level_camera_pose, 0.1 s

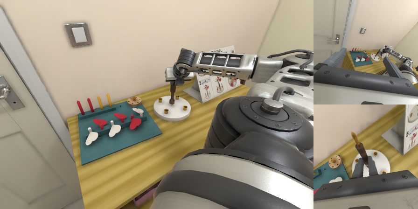R 86 315 609, -8 73 68, 99 1 10, 15. L -346 -15 -64, 9 17 98, 98 -20 -5, 110. Base. Head -58 37. Camera 484, 0 60 80, 100 0 0
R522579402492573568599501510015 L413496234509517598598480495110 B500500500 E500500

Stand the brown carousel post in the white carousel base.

R522579402493573568599500510009
